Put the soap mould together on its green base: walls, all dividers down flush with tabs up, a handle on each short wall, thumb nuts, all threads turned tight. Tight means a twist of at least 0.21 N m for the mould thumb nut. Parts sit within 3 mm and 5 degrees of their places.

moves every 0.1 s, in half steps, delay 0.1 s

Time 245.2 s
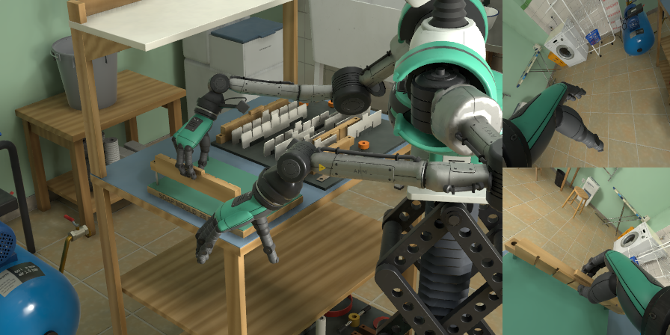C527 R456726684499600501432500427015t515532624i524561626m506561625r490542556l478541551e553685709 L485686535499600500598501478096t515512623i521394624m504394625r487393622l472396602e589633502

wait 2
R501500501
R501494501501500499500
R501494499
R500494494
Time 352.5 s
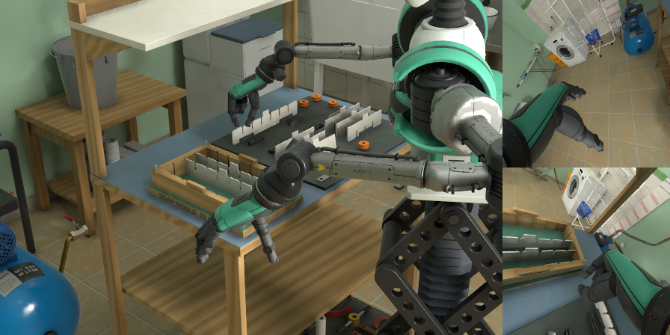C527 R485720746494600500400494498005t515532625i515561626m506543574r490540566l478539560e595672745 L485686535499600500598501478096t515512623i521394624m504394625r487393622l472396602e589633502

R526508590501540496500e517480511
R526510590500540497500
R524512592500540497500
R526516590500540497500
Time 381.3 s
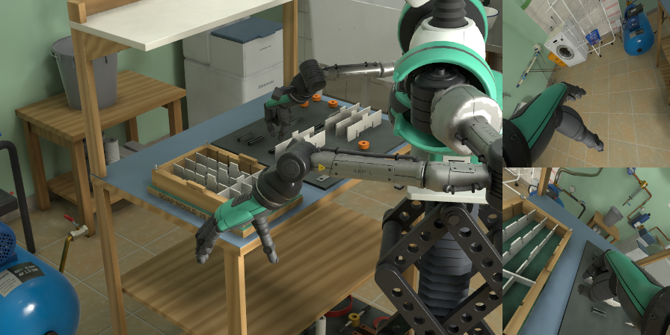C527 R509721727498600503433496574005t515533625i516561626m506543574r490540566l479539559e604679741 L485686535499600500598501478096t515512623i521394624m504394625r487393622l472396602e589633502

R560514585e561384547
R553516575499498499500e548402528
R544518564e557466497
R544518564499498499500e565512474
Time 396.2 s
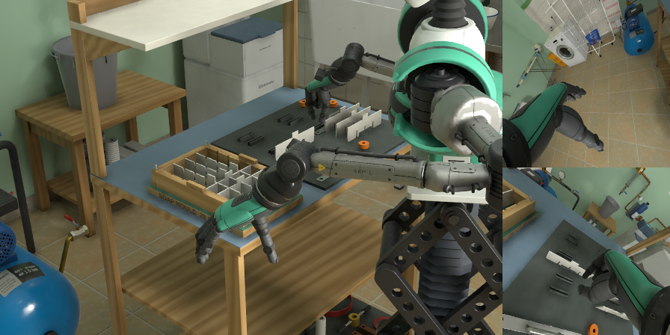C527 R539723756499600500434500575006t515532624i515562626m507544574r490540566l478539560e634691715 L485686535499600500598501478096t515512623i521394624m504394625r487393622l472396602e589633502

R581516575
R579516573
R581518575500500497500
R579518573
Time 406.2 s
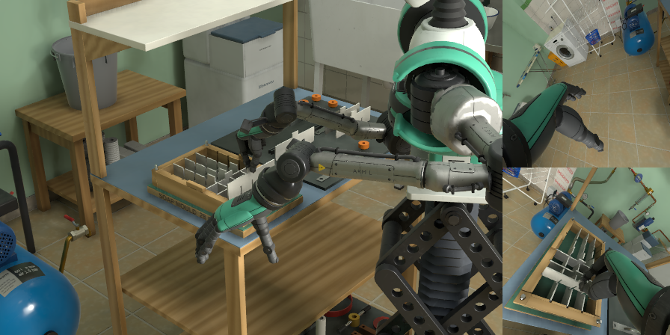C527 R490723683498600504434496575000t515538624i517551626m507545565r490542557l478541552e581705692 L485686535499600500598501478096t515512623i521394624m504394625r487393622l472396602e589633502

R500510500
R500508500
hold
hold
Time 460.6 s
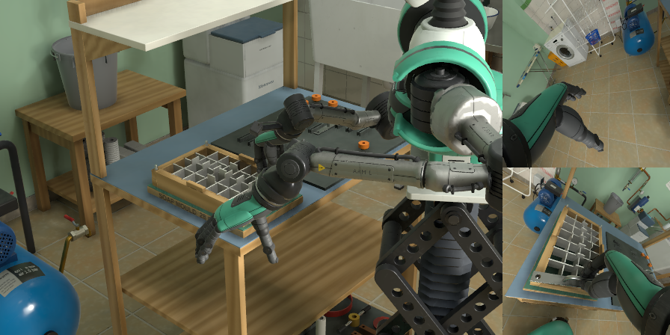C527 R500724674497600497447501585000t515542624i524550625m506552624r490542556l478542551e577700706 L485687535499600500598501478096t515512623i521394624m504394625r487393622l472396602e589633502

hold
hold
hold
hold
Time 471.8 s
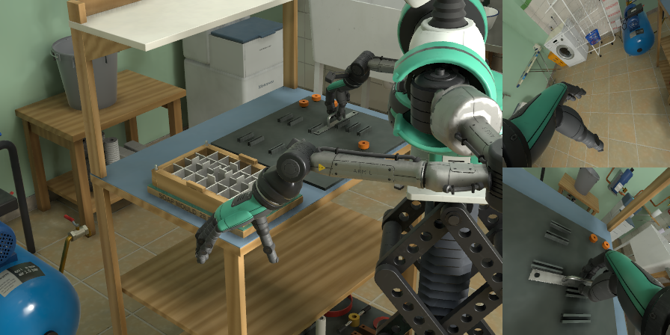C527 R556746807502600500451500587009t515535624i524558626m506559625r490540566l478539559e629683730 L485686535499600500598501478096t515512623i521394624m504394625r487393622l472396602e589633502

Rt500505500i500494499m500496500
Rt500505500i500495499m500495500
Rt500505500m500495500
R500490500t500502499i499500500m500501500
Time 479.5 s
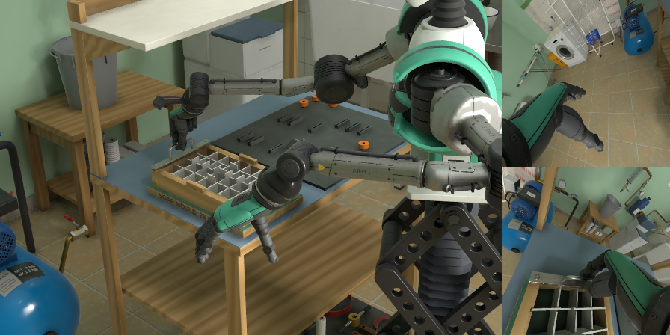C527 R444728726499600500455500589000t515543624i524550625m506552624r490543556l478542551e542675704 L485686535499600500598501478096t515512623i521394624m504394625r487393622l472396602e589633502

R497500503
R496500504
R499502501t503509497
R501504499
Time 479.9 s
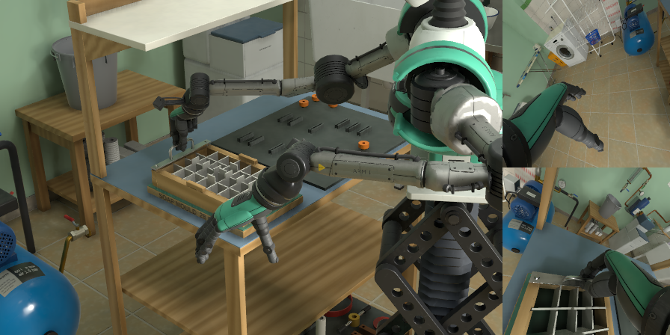C527 R444729726499600500455500589000t515543624i524550625m506552624r490543556l478542551e542674704 L485686535499600500598501478096t515512623i521394624m504394625r487393622l472396602e589633502

hold
hold
hold
R501500501500502500500
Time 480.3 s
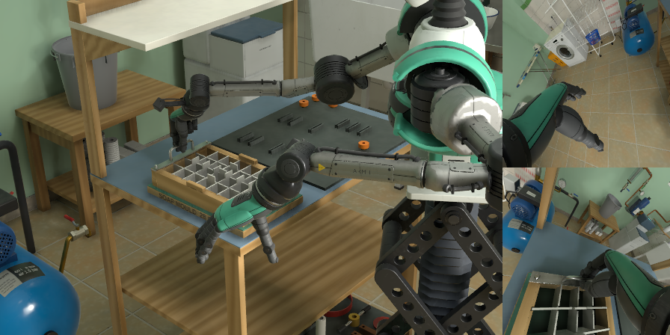C527 R444729726499600500455500589000t515542624i524550625m506552624r490543556l478542551e542675703 L485686535499600500598501478096t515512623i521394624m504394625r487393622l472396602e589633502

R501504501500504497500
R500506500
R500506497
R500506497i498496499
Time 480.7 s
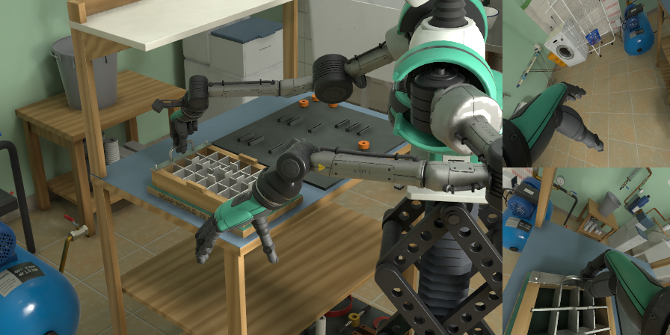C527 R444730726500600500457500590000t515543624i524550625m506551624r490543556l478542551e541674703 L485686535499600500598501478096t515512623i521394624m504394625r487393622l472396602e589633502

R500504497t501510496
R501500501t501510496
R501500507
R501500504
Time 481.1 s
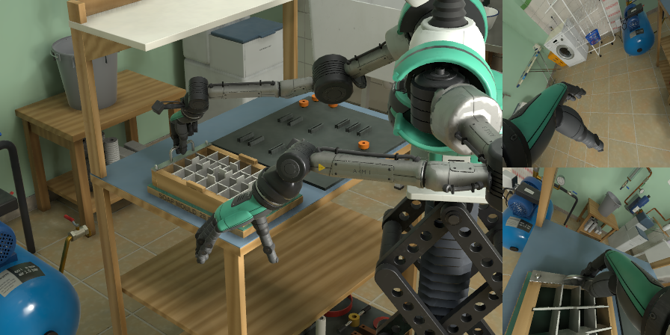C527 R444731726500600500456500590000t515544624i524551626m506551624r490543556l478542551e541674702 L485686535499600500598501478096t515512623i521394624m504394625r487393622l472396602e589633502

R500500500t501507497i499496498m500498499
Rt500502499i500499499m500499499
Rt500499500i500501500m500501500
Rt500497500i500505500m500503500r500499502l500499501
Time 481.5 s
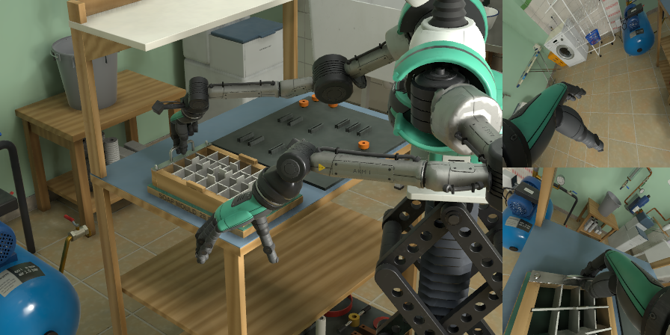C527 R444731726500600500457500590000t514543624i524551625m506552624r490543556l478542551e541674702 L485686535499600500598501478096t515512623i521394624m504394625r487393622l472396602e589633502

Rt500491501i501511501m500509501r500498504l500499503
Rt501488501i500512501m500512501r500496505l500499503
Ri500509500m500508501r500499506l501499505
Rr500500504
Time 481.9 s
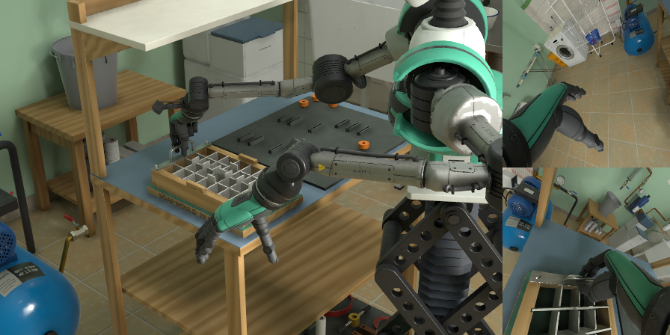C527 R444731726500600500456500590014t515533624i524562626m506562625r490540560l478540554e541674702 L485686535499600500598501478096t515512623i521394624m504394625r487393622l472396602e589633502

Rt500498500m500501500r500501503l500500503
Rr500500502l500500502
Rr500500502
hold
Rl500500501
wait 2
R501476499
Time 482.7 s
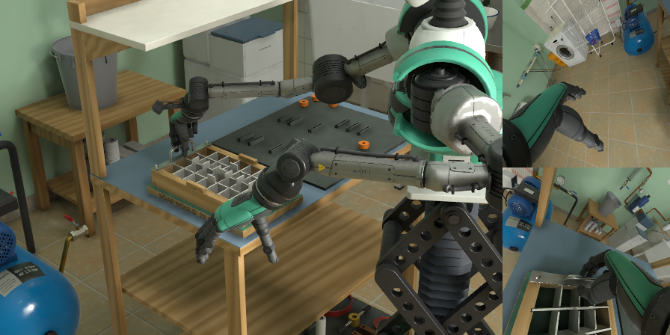C527 R444731726500600500456500590020t515530625i524565625m506564625r490541566l478540559e541674702 L485686535499600500598501478096t515512623i521394624m504394625r487393622l472396602e589633502

R503452500
R509438508
R518442518
R534458534500502500500e528514542
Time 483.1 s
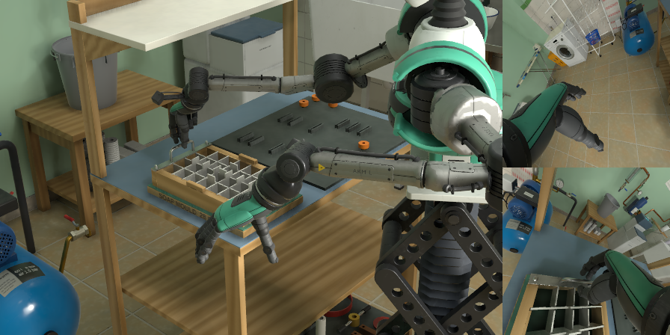C527 R445723727499600500457500590020t515530625i524565625m506564625r490541566l478540559e542674705 L485686535499600500598501478096t515512623i521394624m504394625r487393622l472396602e589633502

R548476548t500497500i500502500m500503500e541522552
R567490566501504499500t500492500i500508500m500508500
R577494579t500492500
R582494582499504499500
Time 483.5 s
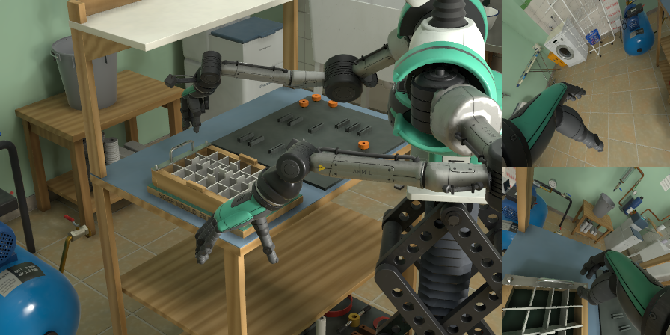C527 R454717736499600500458499591026t515526625i524568625m506568625r490541566l478540559e550679715 L485687535499600500598500478096t515512623i521394624m504394625r487393622l472396602e589633502

R584494583499504499500
R584494583499504499500
R584496583501504499500
R582496582501504499500
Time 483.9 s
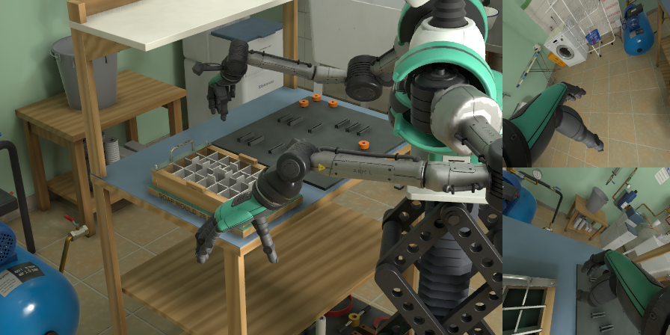C527 R471716753500600500461500592036t515521625i524572625m506572625r490541566l478540559e566683726 L485686535499600500598501478096t515512623i521394624m504394625r487393622l472396602e589633502

R581498583500504500500e574492545
R582498585499504499500e572486544
R584500583500506497500e572484538
R582502582
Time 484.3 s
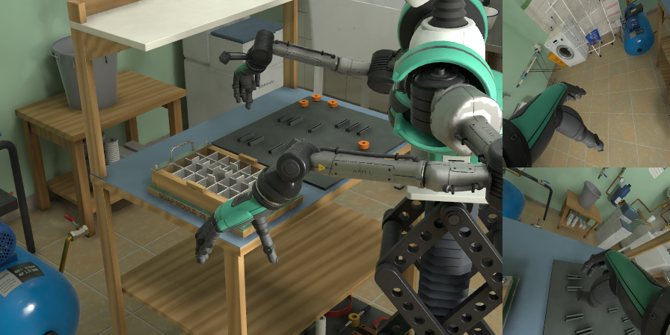C527 R489716771500600500463500593036t515521625i524572625m506572625r490541566l478540559e581682735 L485686535499600500598501478096t515512623i521394624m504394625r487393622l472396602e589633502

R582502582500504500500
R584504583500504500500
R582506582500504500500
R581506583501504499500
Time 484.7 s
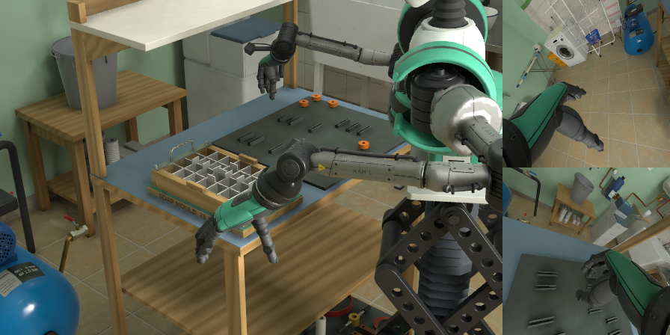C527 R506716788501600500466500594036t515521625i524572625m506572625r490541566l478540559e596678741 L485686535499600500598501478096t515512623i521394624m504394625r487393622l472396602e589633502

R581508583501504499500
R582510582501506499500
R582510582
R582510582500504500500
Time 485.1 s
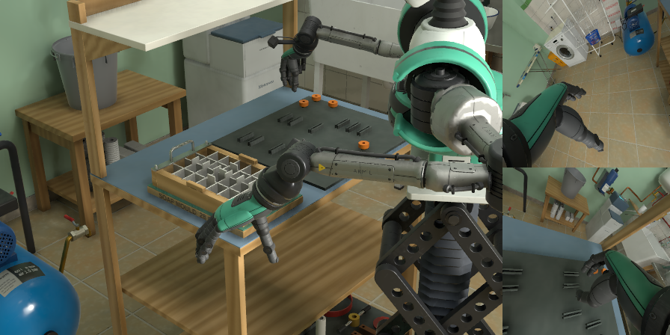C527 R523718805501600500469500595036t515521625i524572625m506572625r490541566l478540559e607675743 L485686535499600500598501478096t515512623i521394624m504394625r487393622l472396602e589633502

R581512583500504500500e528482506
R581514583501506499500
R581512583
R577512576503504500500
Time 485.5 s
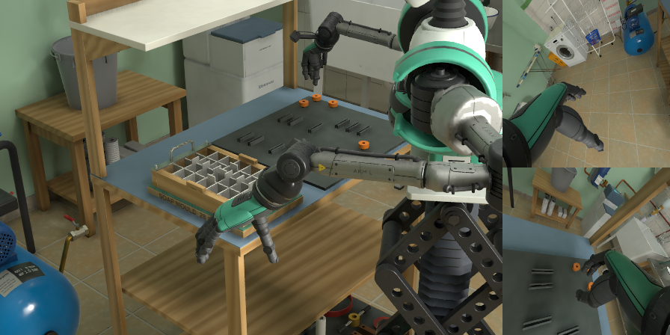C527 R540720822502600500472501596036t515521625i524573625m506572625r490541566l478540559e612672744 L485686535499600500598501478096t515512623i521394624m504394625r487393622l472396602e589633502

R568514568501504501500
R552528552
R534544537501502499500
R517560520501502499500
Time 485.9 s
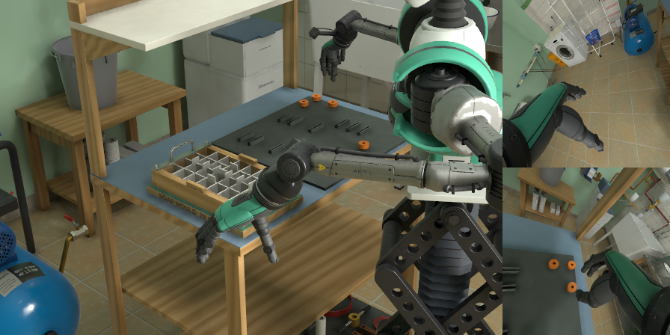C527 R553723835501600500474500597036t515521625i524573625m506572625r490541566l478540559e612670745 L485686535499600500598501478096t515512623i521394624m504394625r487393622l472396602e589633502

R504564507
R500560500
R499548499
R499530499
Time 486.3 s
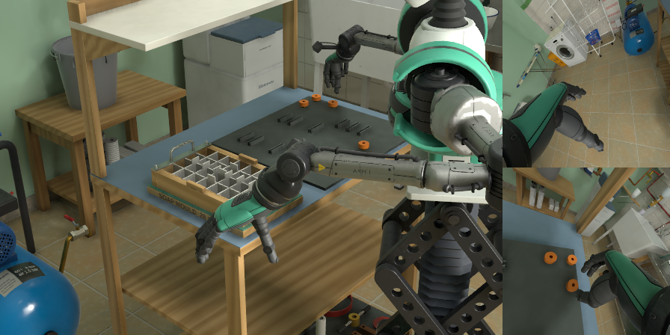C527 R557736839502600500475500597036t515521625i524573625m506572625r490541566l478540559e607672745 L485686535499600500598501478096t515512623i521394624m504394625r487393622l472396602e589633502

hold
hold
hold
hold
R500516500
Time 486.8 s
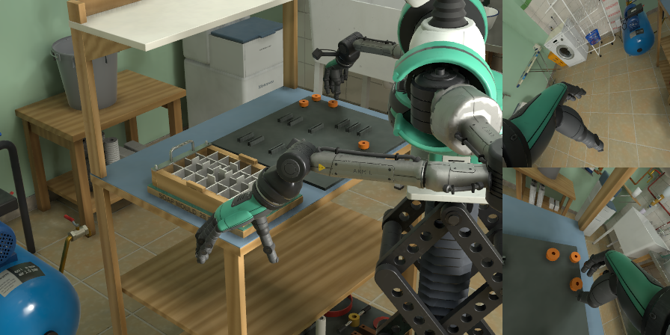C527 R557740839502600500475500597036t515521625i524573625m506572625r490541566l478540559e605673744 L485686535499600500598501478096t515512623i521394624m504394625r487393622l472396602e589633502

R499532501
R499540501
R499532501
R500518500
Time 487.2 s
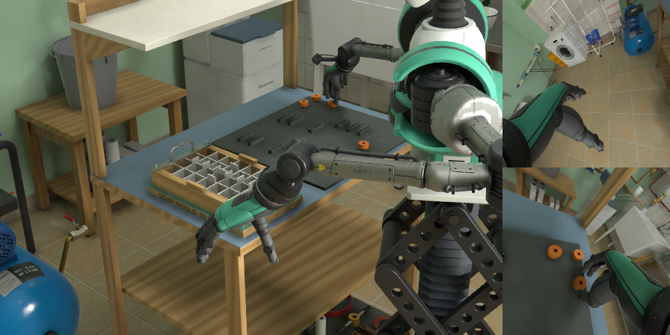C527 R557745839502600500475500597036t515521625i524573625m506572625r490541566l478540559e602675744 L485686535499600500598501478096t515512623i521394624m504394625r487393622l472396602e589633502

hold
R500500500
hold
hold
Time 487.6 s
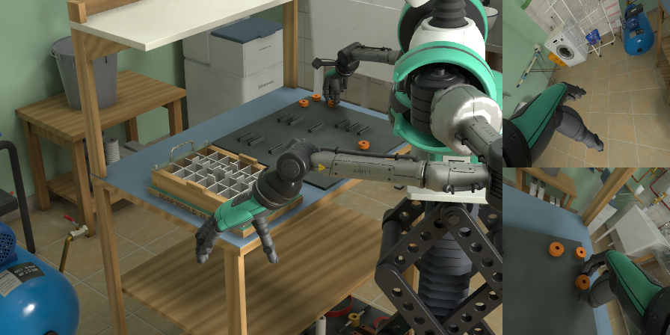C527 R557748839502600500475500597036t515521625i524573625m506572625r490541566l478540559e600675744 L485686535499600500598501478096t515512623i521394624m504394625r487393622l472396602e589633502

Rt500504500i499497500m500497500
Rt500506500i499495500m500495500
Rt500506500i500495500
Rt500505500i500495500m500495500
Rt500505500i500495500m500495500
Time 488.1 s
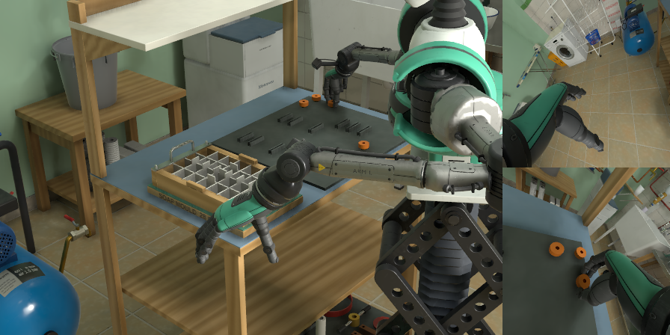C527 R557748839502600500475500597027t515526625i523568625m506568625r490541566l478540559e600675743 L485686535499600500598501478096t515512623i521394624m504394625r487393622l472396602e589633502

Rt500500499i500500499m500495500
Rt500505498i500498499m500499499
Rt501510497i499497499m500498498r500500498l501500498
R500498500r500500497
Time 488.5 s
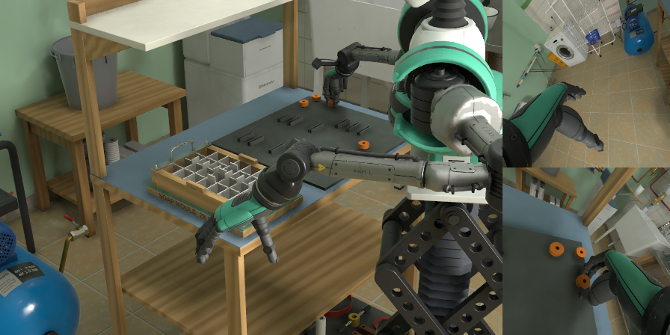C527 R557748839502600500475500597024t515526624i524566625m506565626r490541566l478540559e600675744 L485686535499600500598501478096t515512623i521394624m504394625r487393622l472396602e589633502

R500486500i499496500l501500497
R500470500t500507499i500495499m500496499r500500497
R501462499r500500497l500500498
R501464499t500508499r500500497l500500498
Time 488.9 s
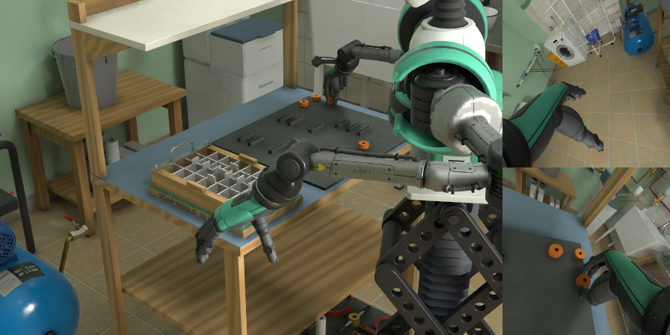C527 R556745839502600501475500597023t515528624i524567626m506566625r490541562l479540556e602675744 L485686535499600500598501478096t515512623i521394624m504394625r487393622l472396602e589633502

R500478500t501509498i499496499r500500497l500500498
Rl500501498
Rr500501497l500501498
Ri499495499l500501498
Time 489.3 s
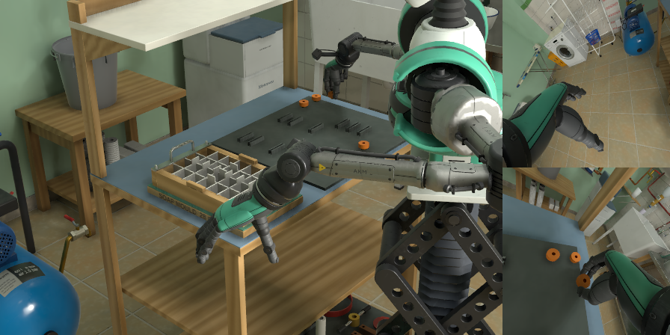C527 R556740839502600501475500597023t515528624i524566625m506566625r490541559l479540554e605674744 L485686535499600500598501478096t515512623i521394624m504394625r487393622l472396602e589633502

R500494500t501509498l500501498
R501476499r499501499
R500456497500498500500t501510497m500496498
R494446483500492500500r499501499
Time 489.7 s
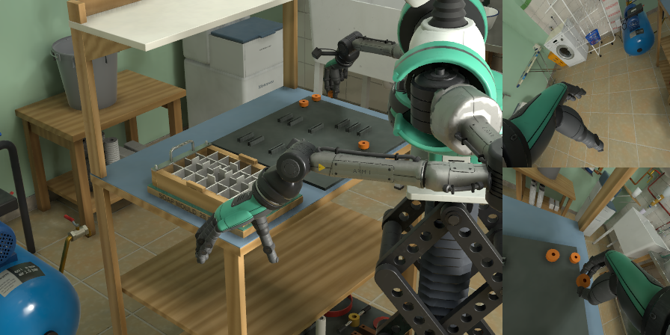C527 R556739839502600500475500597023t515528624i524566625m506566625r490542557l478541551e606673744 L485686535499600500598501478096t515512623i521394624m504394625r487393622l472396602e589633502

R489446469500486500500i499494498r500501499
R482462453499478499500e547494493
R476478442499472499500m500495499e544498490
R470486428497466500500
